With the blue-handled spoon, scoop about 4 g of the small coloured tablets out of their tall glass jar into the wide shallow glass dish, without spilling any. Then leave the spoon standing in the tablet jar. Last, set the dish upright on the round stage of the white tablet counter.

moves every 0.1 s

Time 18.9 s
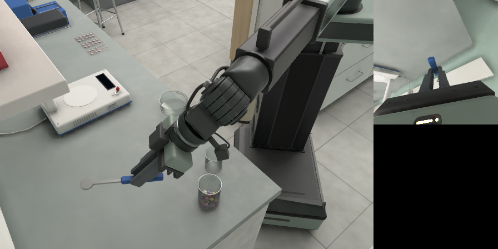C546 R467637344435575493511500401015e525587370

R500494500e499494500
hold
hold
R501500500
R510503501499502498500
R520507502498505495500
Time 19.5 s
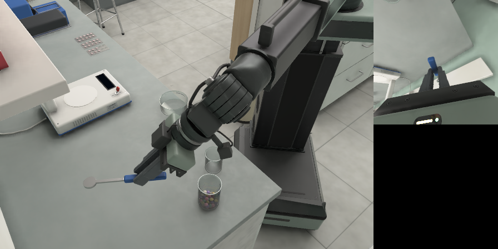C546 R470637345436577494508499400015e526585370

R533512504497507492500
R542515505496509489500
R546515506497510488500
R547514506498509487500
R548514507498509487500
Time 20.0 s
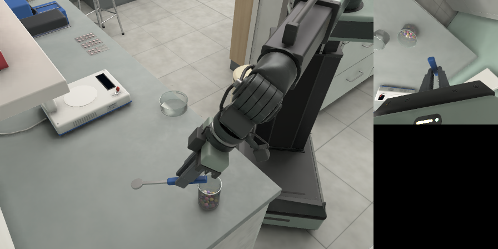C546 R493644348452588498491493401015e537585370

R548513508498510488500
R548512509499510488500
R548510509500509488500
R547509510501509488500
R546507510501509489500
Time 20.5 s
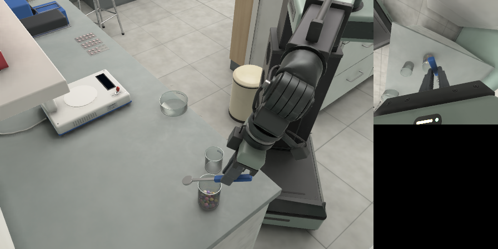C546 R519649353471596504472496404015e549585372

R537505508501507491500
R527503506501505493500
R514502504501503495500
hold
R500500500
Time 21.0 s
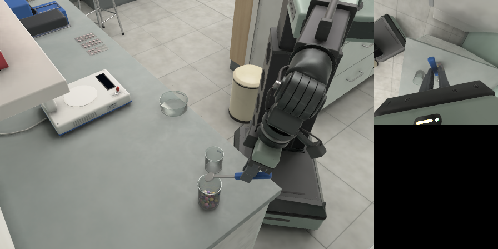C546 R529651355480598507466500406015e553585373

hold
hold
R498501500499500497500
R497502501497500493500
R494503502495500489500
R492503502495500486500
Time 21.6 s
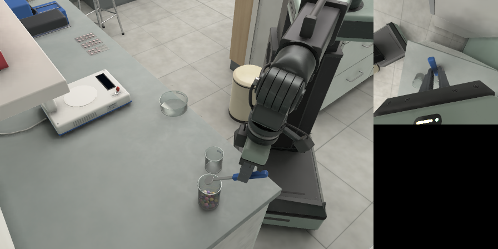C546 R528652356490599503466500406015e547585375

R491502502495500485500
R490500503494500485500
R490497504494500485500
R490494504494500485500
R490492503494500485500
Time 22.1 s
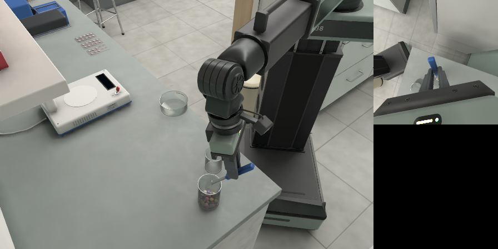C546 R522651357521597492466499406015e525585382

R489489504494500484500
R490487504495500484500
R491485504495500485500
R491483503494500485500
R492481503494499485500
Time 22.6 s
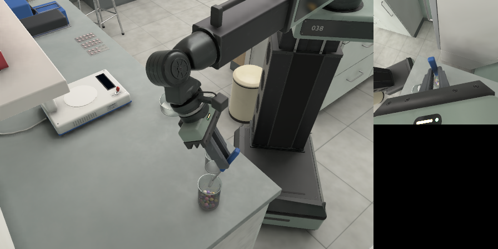C546 R517643359548586482466499406015e504585389

R493483503496499488500
R495488502497500491500
R498493501
hold
hold
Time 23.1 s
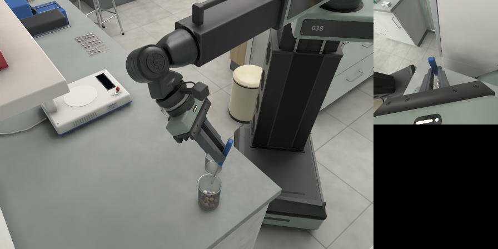C546 R515638360557579479466500406015e495585391

R500500500500500500500
R500504500e499504500
R500511500e499512500
R500519500e500518500
R500525500e502522499
R500528500e503522499
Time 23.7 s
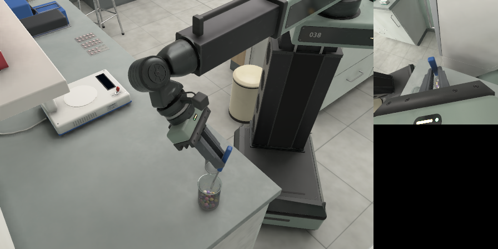C546 R515646360557579479466500406015e495592391

R500527500e503522499
R500525500e501521499
R500524500e500522500
R500524500e500521500
R500522500e498522500
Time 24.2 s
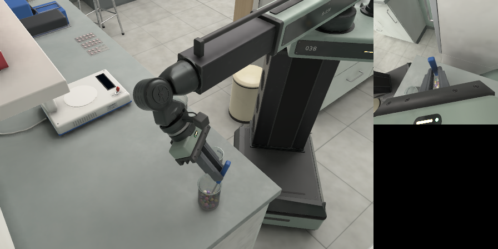C546 R515657360556580479466500406015e495605391

R500515500e497518501
Re497508501
hold
R500499500
hold
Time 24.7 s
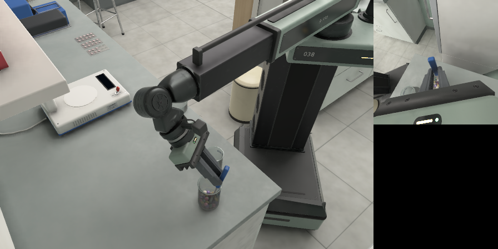C546 R515663360557579479466500406015e495609391

hold
hold
R500499500
R500498500
hold
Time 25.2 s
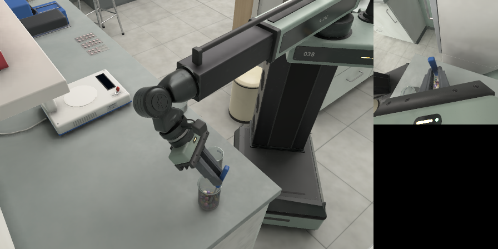C546 R515662360557579479466500406015e495609391

hold
hold
R500499500
hold
hold
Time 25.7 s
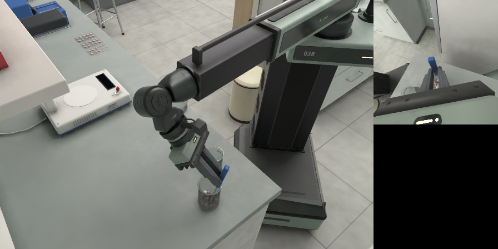C546 R515662360557579479466500406015e495609391

R499500501
R498502501501500501500
R498502501
hold
hold
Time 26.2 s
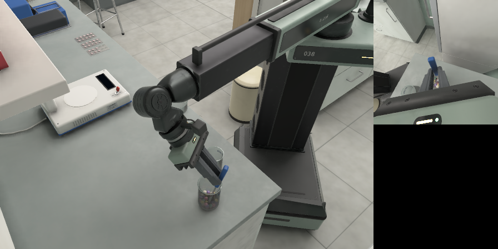C546 R514662360557580480466500406015e495609391

R500500500500500501500
hold
R500498500
R499497500
hold
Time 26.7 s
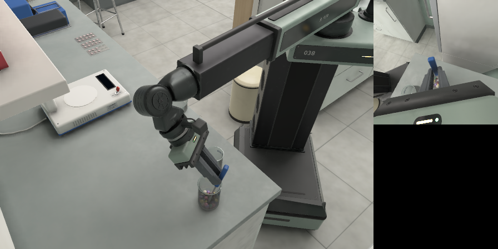C546 R514662360556580480466500406015e495608391

R500499500
hold
hold
hold
hold
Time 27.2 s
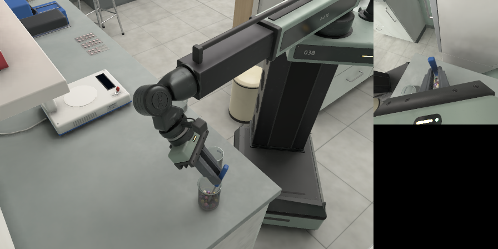C546 R514662360556580480466500406015e495608391

hold
R500501500501500501500
R500503500501500502500
R500503500501500503500
R500503500
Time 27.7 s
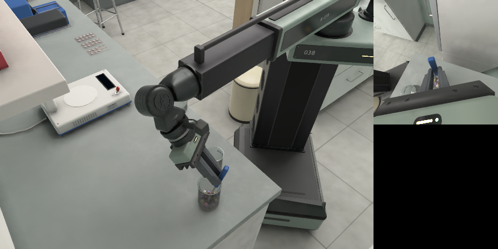C546 R514663360554582481466500406015e496608390

hold
R500501500500500501500
hold
hold
hold
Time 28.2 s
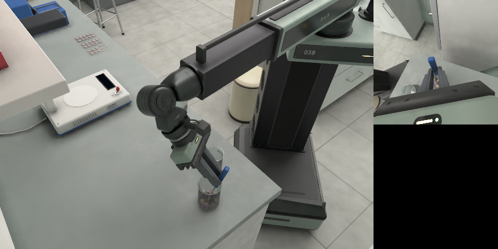C546 R514663360553582481466500406015e497608390

hold
R500499500
R500498500
hold
hold
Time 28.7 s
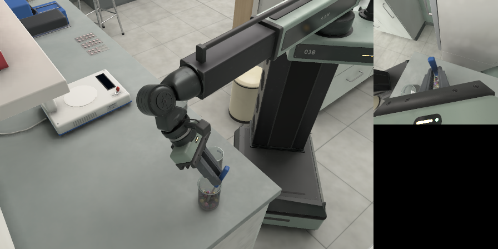C546 R514663360553582481466500406015e497607390

hold
hold
hold
R500501500501500501500
R499503500501500502500
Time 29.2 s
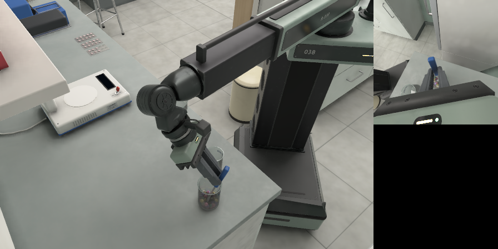C546 R514663360553583481466500406015e497607390

hold
hold
hold
hold
R500499500
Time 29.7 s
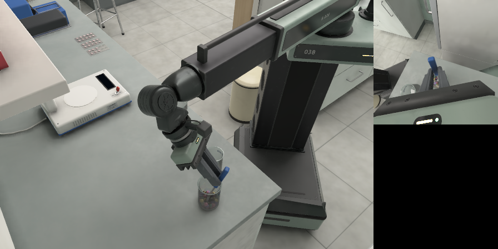C546 R514663360552583481466500406015e497607390

R500498500
R500498500
hold
hold
hold
